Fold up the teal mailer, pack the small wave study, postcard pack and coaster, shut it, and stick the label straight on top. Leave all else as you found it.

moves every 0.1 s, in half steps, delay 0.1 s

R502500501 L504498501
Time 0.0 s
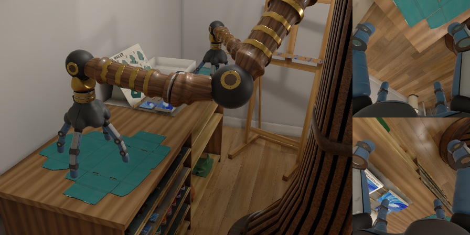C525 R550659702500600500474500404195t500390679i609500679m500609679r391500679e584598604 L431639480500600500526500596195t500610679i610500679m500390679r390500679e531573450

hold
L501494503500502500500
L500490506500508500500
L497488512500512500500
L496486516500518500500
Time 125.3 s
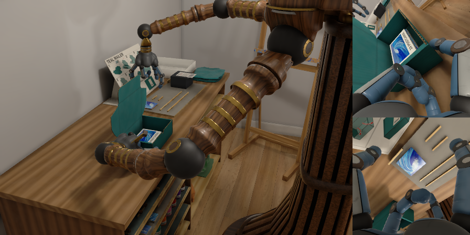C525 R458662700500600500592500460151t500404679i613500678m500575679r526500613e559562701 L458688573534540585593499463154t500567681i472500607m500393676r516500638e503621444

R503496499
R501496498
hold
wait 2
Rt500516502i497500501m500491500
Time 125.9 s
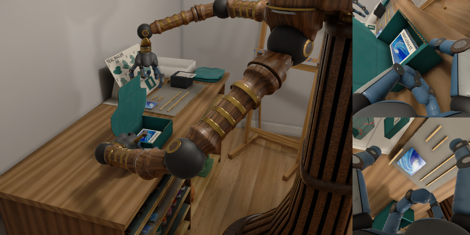C525 R458662700500600500592500460151t500404679i613500678m500575679r526500613e558562701 L458688573534540585593499463154t500567681i472500607m500393676r516500638e503621444

Ri491500504
Rt500516502m500491500
Rt500516500i491500503m500492500
R503498499t500516500m500493500
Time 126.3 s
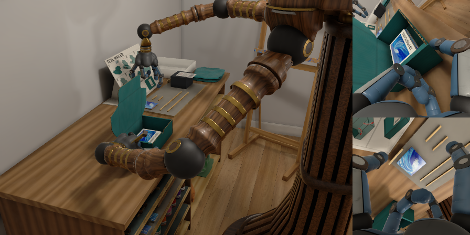C525 R458662700500600500591500460125t500421681i605500681m500566679r526500613e558562701 L458688573534540585593499463154t500567681i472500607m500393676r516500638e503621444

Rt500516499m500493500
Rt500512498i497500501m500495500
Rt500508498i497500500
hold
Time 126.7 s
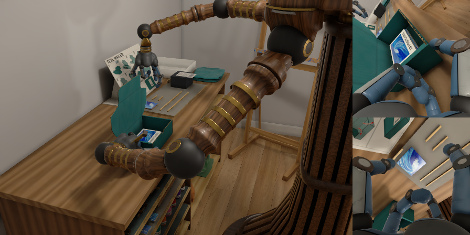C525 R458662700500600500591500460099t500440680i601500682m500558679r526500613e559562701 L458688573534540585593499463154t500567681i472500607m500393676r516500638e503621444

Ri498500500
Ri497500500
Ri496500501
R503500499499500502500i496500500
R501510496491500505500i496500500
R502522494484500507500
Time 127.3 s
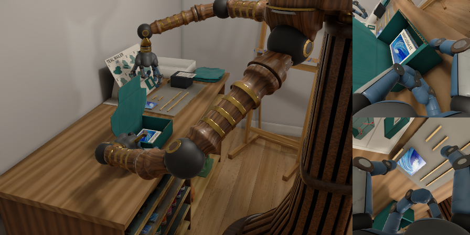C525 R458662700500600500591500460095t500443679i595500682m500558679r526500613e559562701 L458688573534540585593499463154t500567681i472500607m500393676r516500638e503621444

R502530494482500508500i497500500
R502530494482502508500i496500500
R502532494482502508500
R500532494481500510500i497500500
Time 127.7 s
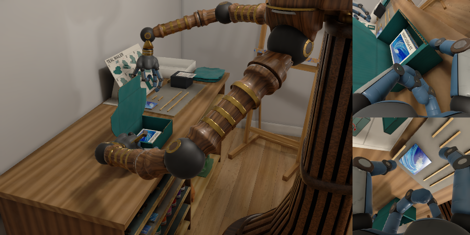C525 R457668698495599487591499459095t500443679i591500682m500558679r526500613e562570703 L458688573534540585593499463154t500567681i472500607m500393676r516500638e503621444

R502536494483500511500i497500500e505544498
R503540497484502509500i497500500
R503544499486500508500i497500500
R503546499490500505500i497500500
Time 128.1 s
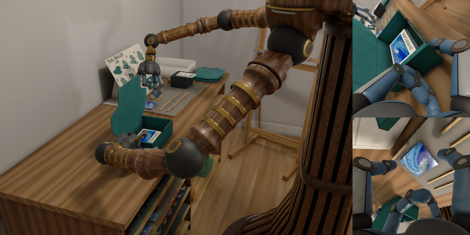C525 R457677697489596474591500459095t500443679i587500682m500558679r526500613e565579703 L458688573534540585593499463154t500567681i472500607m500393676r516500638e503621444

R498534489494500504500
R494518478497500503500i497500500
R490506470
R486502464i498500500e476500484
